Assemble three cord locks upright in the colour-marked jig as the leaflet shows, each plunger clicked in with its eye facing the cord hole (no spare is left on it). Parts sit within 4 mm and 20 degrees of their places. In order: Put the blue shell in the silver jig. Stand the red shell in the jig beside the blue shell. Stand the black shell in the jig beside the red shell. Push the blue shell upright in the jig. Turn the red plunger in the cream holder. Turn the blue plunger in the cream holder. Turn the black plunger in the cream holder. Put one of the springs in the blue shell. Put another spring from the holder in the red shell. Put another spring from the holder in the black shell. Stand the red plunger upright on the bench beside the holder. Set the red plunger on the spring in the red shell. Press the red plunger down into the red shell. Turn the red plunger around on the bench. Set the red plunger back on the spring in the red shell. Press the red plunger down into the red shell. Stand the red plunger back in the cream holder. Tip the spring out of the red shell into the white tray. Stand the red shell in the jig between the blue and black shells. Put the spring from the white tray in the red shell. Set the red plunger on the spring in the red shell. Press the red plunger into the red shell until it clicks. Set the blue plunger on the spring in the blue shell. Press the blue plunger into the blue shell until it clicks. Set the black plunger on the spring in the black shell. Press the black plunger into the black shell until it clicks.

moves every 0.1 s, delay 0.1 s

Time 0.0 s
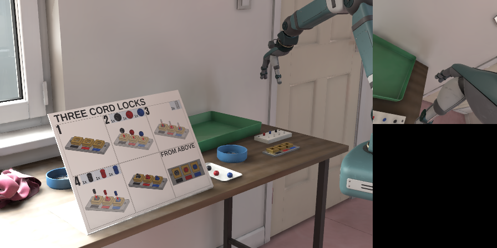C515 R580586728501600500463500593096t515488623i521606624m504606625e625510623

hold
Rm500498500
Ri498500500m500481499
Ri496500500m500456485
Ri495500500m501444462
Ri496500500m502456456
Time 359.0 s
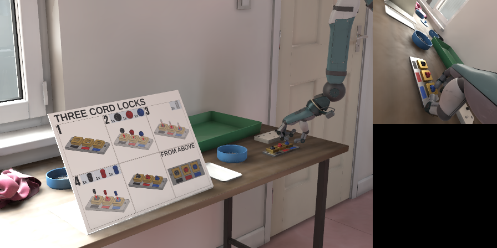C515 R592635678490599505402489518007t517530606i518562606m506543574e637499672

hold
R500504501500500499500i499503503
hold
Ri498504504
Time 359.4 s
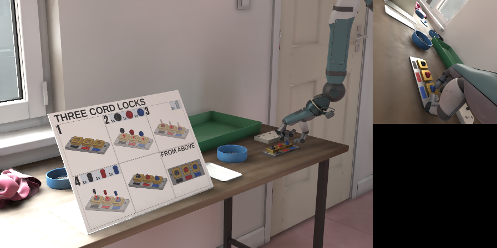C515 R592635678490599505402489518007t517530606i518562606m506543574e637499672

hold
R501502500i498505505
R501501500
R501500501i498505505
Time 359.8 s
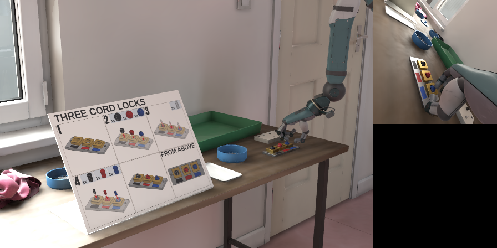C515 R592635678490599505402489518008t517530606i518563607m506543574e637499672

R500500501
R500500501
R500500501
R500499501i499504502
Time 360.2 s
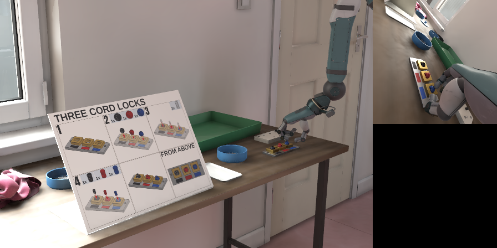C515 R592634678490599505402489518008t517530606i517564609m506543574e638498671

R500497501
R499491505i499502500
R498484511501501499500i500499498
R496478526503502498500i501497497
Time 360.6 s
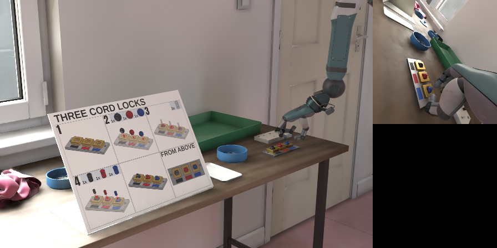C515 R592632680491599506402490518010t517530606i517567611m506543574e639496672

R493476540504504497500i501497498
R491482552504505496500
R491492557505505496500
R492504554505504497500
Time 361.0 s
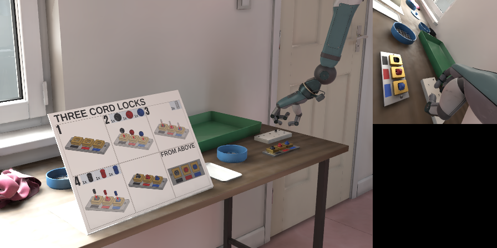C515 R588623700496599512403493524009t517530606i518565608m506543574e647490679

R493513547504504497500
R495517537503502497500
R496517528502501498500
R499514518502501499500
